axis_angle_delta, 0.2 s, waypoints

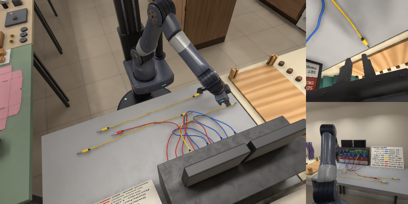R 530 288 94, 19 54 -82, -95 33 0, 26. Base. Camera 927 -212 886, -56 16 -82, 36 93 -6

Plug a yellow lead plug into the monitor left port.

position: -1.2 2.7 -2.3; rotation: 0.03 0.05 1.00 8.8
base: 0.0 0.0 0.0
